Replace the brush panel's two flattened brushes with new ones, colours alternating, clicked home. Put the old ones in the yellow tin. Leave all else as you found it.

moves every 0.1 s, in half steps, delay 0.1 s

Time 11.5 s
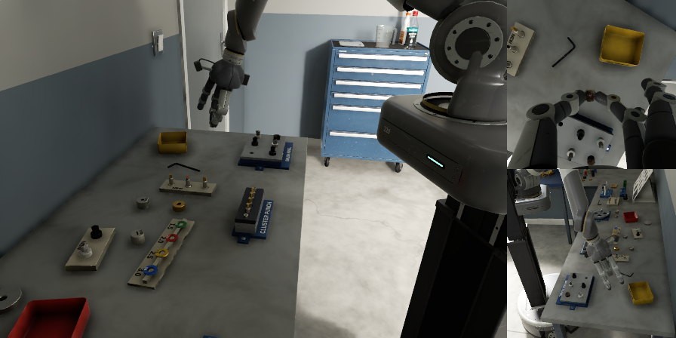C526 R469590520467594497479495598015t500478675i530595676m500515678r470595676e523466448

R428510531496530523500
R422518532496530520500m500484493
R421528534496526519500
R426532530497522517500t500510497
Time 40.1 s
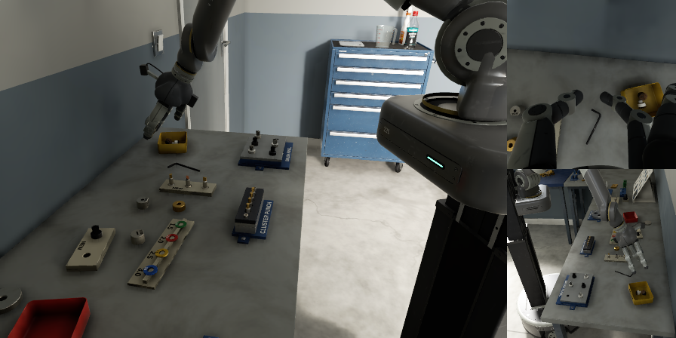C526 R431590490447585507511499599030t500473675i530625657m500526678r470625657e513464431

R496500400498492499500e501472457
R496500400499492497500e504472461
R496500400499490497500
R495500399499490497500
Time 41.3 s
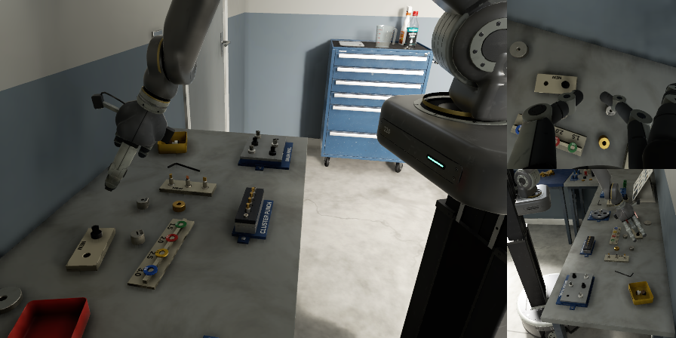C526 R428592421450586496491500600030t500473675i530625657m500526678r470625657e514450406

R497536423498494499500
R498528446
R498516471
R500508488
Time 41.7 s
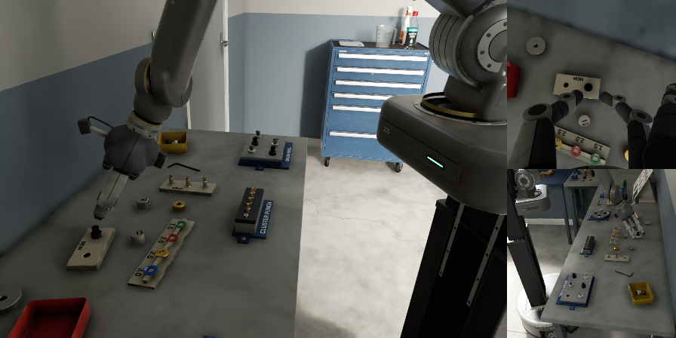C526 R427599407451587494488500599030t500473675i530625657m500526678r470625657e510453397

R500504496
hold
hold
hold
R486512497m500498499
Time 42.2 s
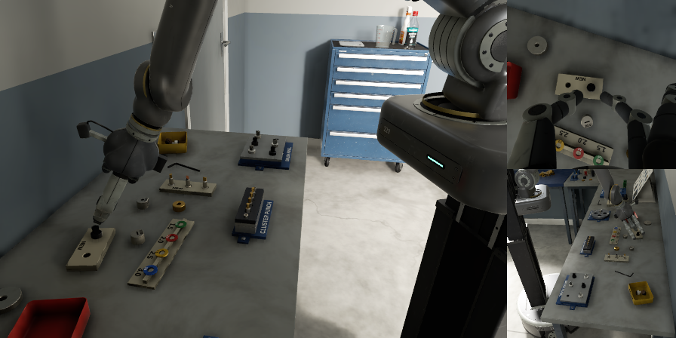C526 R427600406451587494488500599030t500473675i530625657m500526678r470625657e509454395

R475526495t500504499i500498501m500493498r500497503
R474538497501500498500t500501500i500500499m500498500r500500501
R480542498t500504499i500498502m500493498r500496503
R491536500t500500501i500502499m500500501r500500499
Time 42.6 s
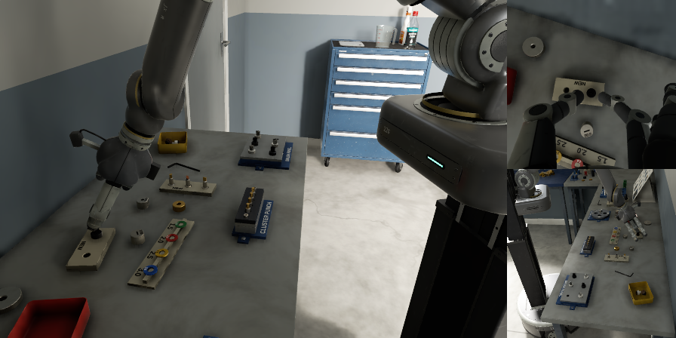C526 R423605405451587494488500599024t500474675i530623658m500521677r470624658e505459395

R498524499t500504499i500496503m500493498r500499501
R500510500t500499501i500501499m500504502
Ri500503497r500505496
Ri500505496r500504496
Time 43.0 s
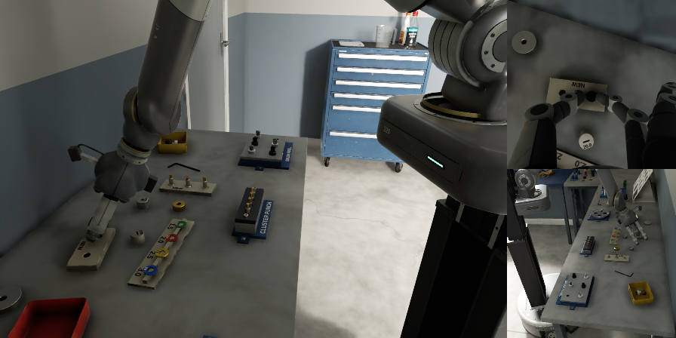C526 R422611405451587494488500599019t500476675i530620662m500518676r470620661e502465393

Rt500503500m500497500
Rt500504500m500495500
Rt500504500m500495500
Rt500504500i500501499m500495500
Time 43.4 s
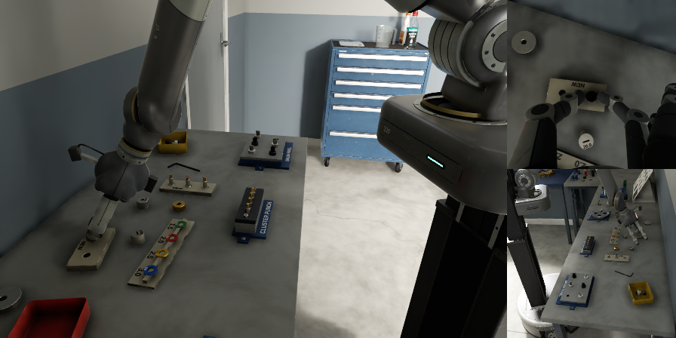C526 R422611405451587494488500599020t500477675i530624658m500520678r470620661e502464393

Rt500504500m500495500
Rt500504500m500495500
Rt500504500m500499500
Rt500502499i500499501m500495498
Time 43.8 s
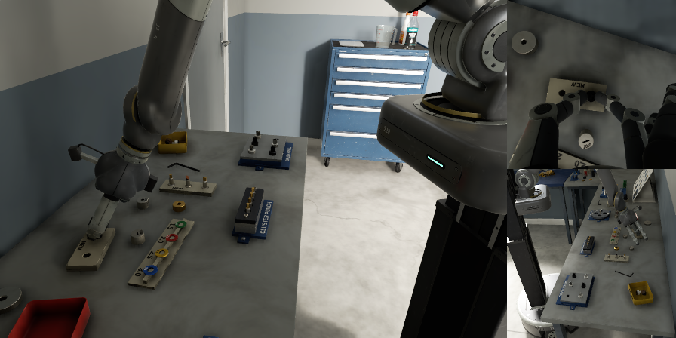C526 R422611405451587494488500599011t500481676i530625657m500515678r470620661e502464393

Rt500505498i500495504m500489495r500501499
Rt500509496i500493506m500482492r500497502
Rt500510496i500493506r500494505
Rt500511496i500492506m500483493r500494505
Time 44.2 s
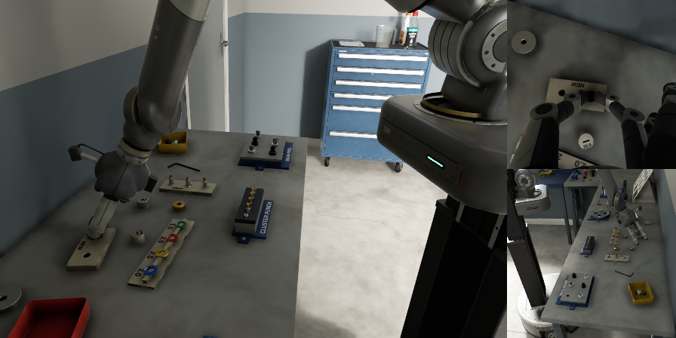C526 R422611405451587494488500599008t500482675i530621660m500513677r470617663e502464393

Rt500510496i500492506r500496503
Ri500492506r500496502
R500500500i500492505r500497502
R500498500i500493505r500497502
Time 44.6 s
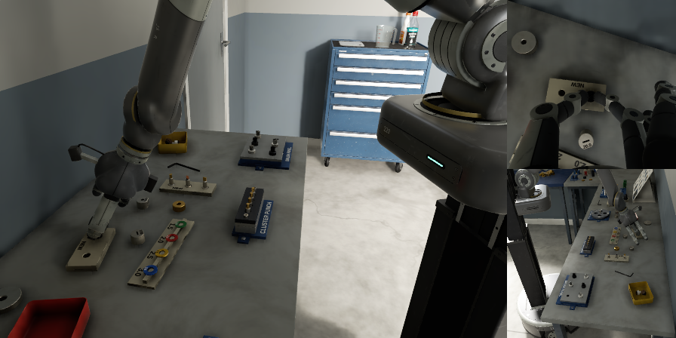C526 R422611405451587494488500599008t500482675i530612668m500513677r470610669e502464393

R500482500i500495503r500495503
R503464504i500496502r500497502e521470523
R516446520500504500500i500500499r500498501e534454533
R530434540500510500500i500498501r500498501e547444535
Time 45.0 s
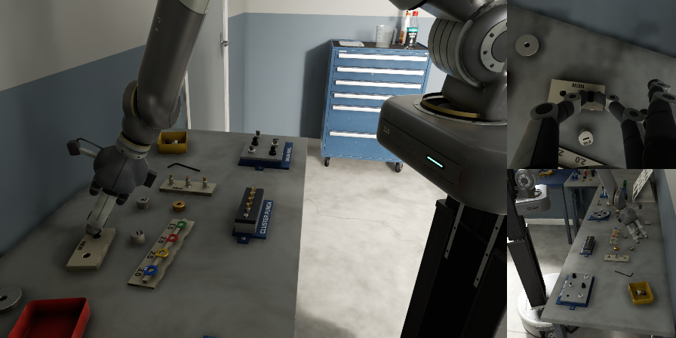C526 R422607405451587494488500599008t500482675i530603673m500513677r470605672e504461395

R541434555500512500500i500496502e551442535
R547444563501514498500i500494503r500498501e550448533
R553462573501518498500e541462521
R558482580500520500500i500497501r500498501e528474511
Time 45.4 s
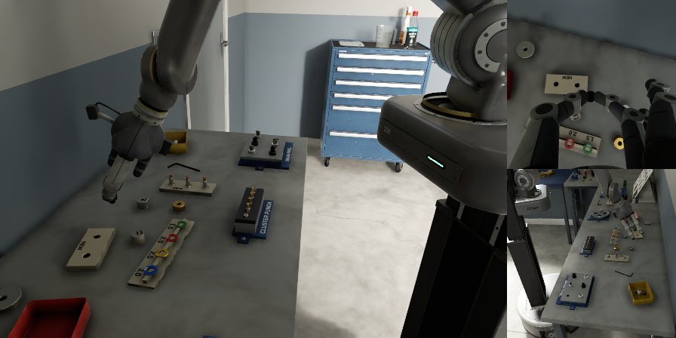C526 R430592417451587499497499600008t500482675i530600674m500513677r470603673e515449401

R560494581500522500500i500497501r500498501
R559498583501522498500
R557500582501520498500
R559500583501520498500i500499501r500498501
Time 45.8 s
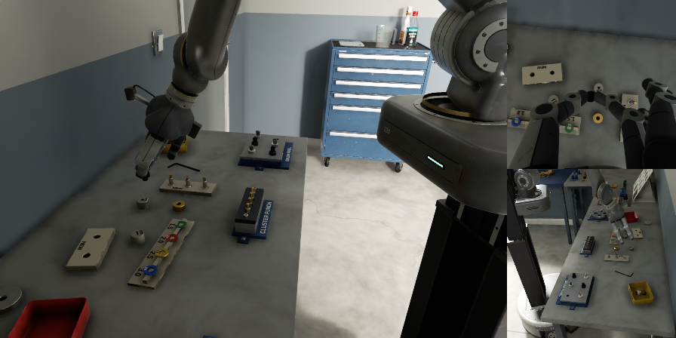C526 R443590435451587507514499599008t500482675i530596676m500513677r470601674e520444403

R560500581500522500500
R560500581502522501500
R557500582503522499500
R557500582501522498500e510498531
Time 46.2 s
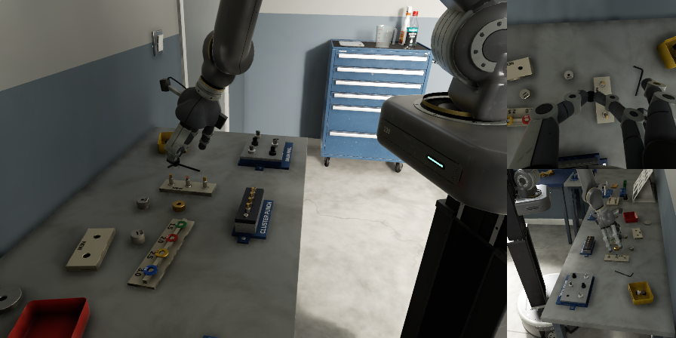C526 R457590454453587515530499596008t500482675i530595677m500513677r470600675e521444406

R559500583501520498500e512500536
R561500584503520499500e509502533
R560500581503522499500e509504533
R558500580500522500500e510504535
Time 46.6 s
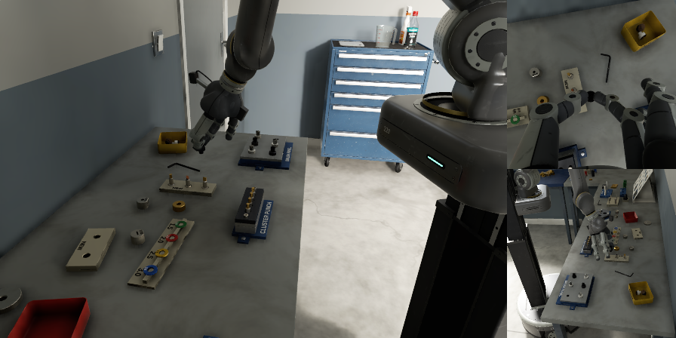C526 R470590473457587524545498589008t500482675i530595677m500513677r470600675e524444414

R559500583500522500500e510506535
R559500583501522498500e512506536
R557498582501522498500e513506539
R557498582503520499500e514508540
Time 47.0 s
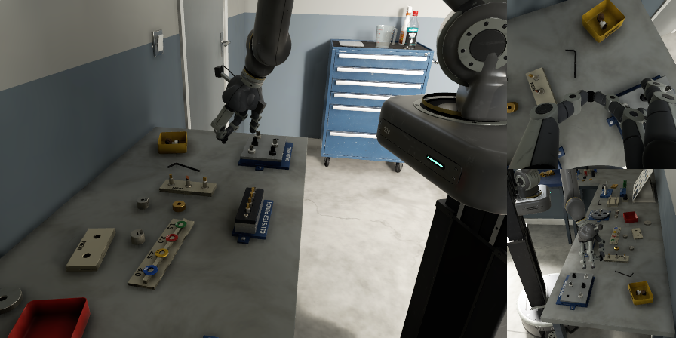C526 R484590492462587531559498580008t500482675i530595677m500513677r470600675e526445422

R559500583503520499500e514510540
R559500583502522501500e516512541
R557500582500522500500e517512544
R557502582501520498500e517514544
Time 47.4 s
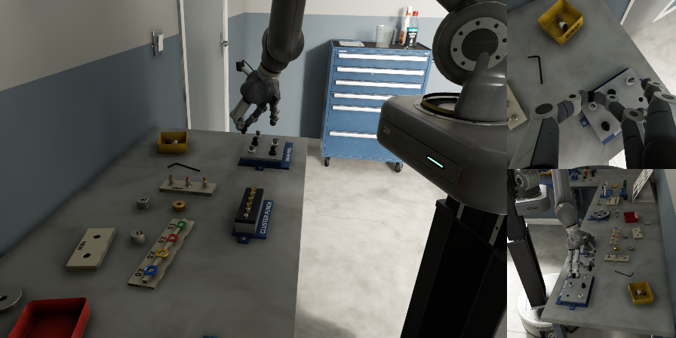C526 R497590510467587537572497570008t500482675i530595677m500513677r470600675e530447432

R557508582503520499500
R558516580502518501500
R552520575500514500500
R546524565500512500500
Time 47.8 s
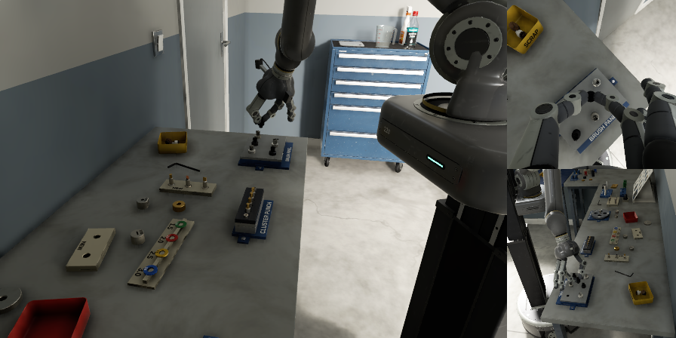C526 R510592529473587542581497558008t500482675i530595677m500513677r470600675e533452443

R532522545502508501500
R518514526503504499500
R508504514501502498500
hold
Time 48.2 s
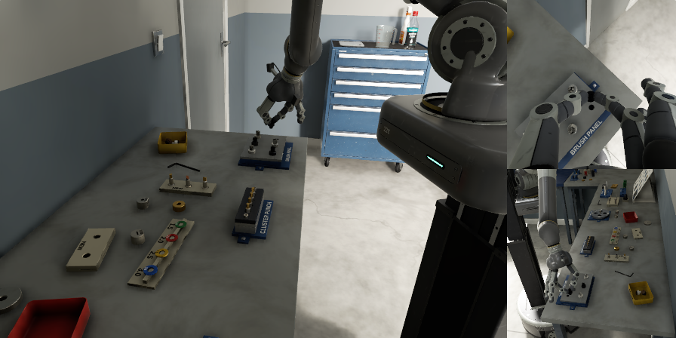C526 R517597540476587544585497553008t500482675i530595677m500513677r470600675e534458450

R502500501
hold
R498500499
hold
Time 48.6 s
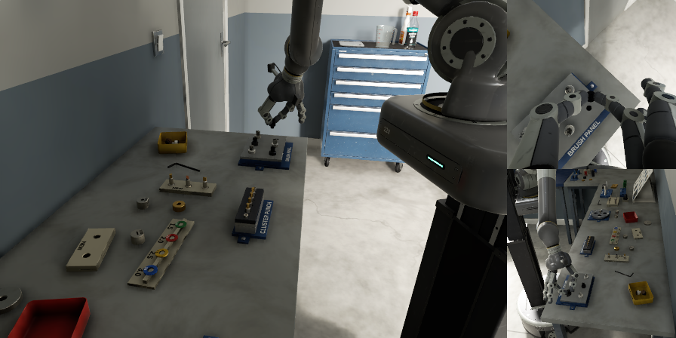C526 R518597540477587543585496553008t500482675i530595677m500513677r470600675e534458451

hold
R506504490500502500500
R514510478
R518516471
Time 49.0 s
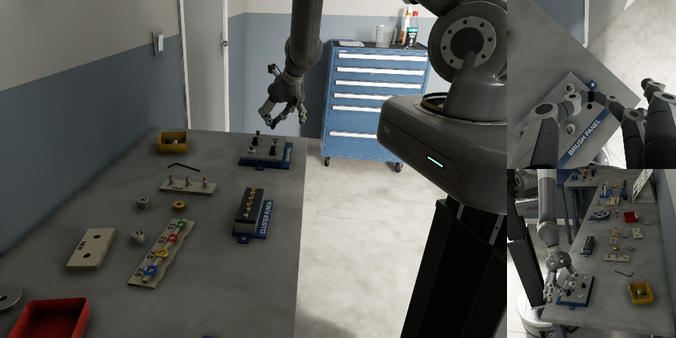C526 R519598539477587544585497552008t500482675i530595677m500513677r470600675e534458450

R518520471
R511522481
R506522494
R501520498
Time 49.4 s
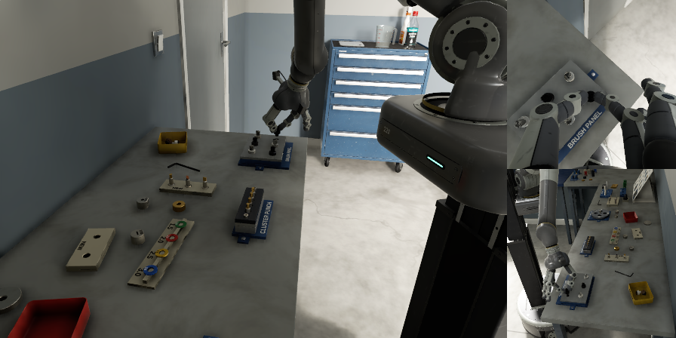C526 R522602534477587544585496552008t500482675i530595677m500513677r470600675e530460449

R500516500
R500514500
R502512501
hold
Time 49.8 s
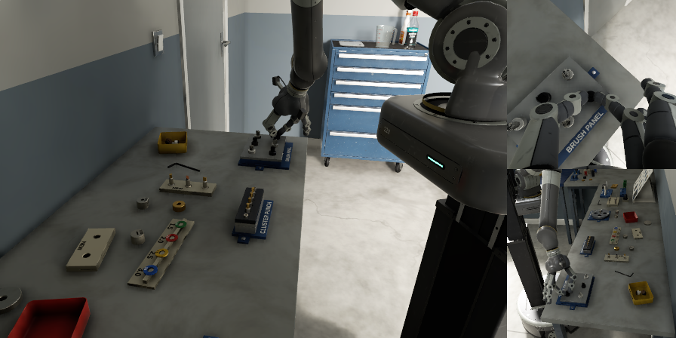C526 R522606534477587544585496552008t500482675i530595677m500513678r470600675e528463450

Rt500511496i500500499m500484494r500499500
R501500498
Rr500498501
R500502500m500484493r500497501
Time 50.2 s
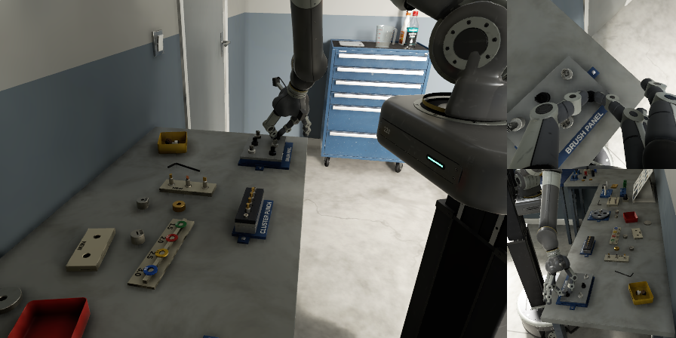C526 R522606534477587544585496552008t500483675i530594676m500513678r470598675e527464450

R500506500
R500512500
R499516502
R499522502500500500500
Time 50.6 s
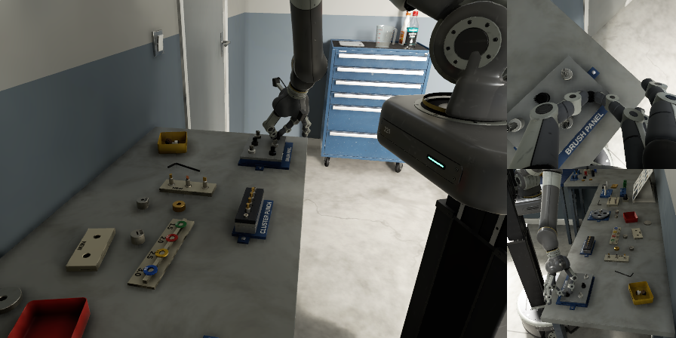C526 R522607534477587544585496552007t500483675i530595676m500513677r470595676e527465450

R499526502e493518508
R499528502
hold
hold
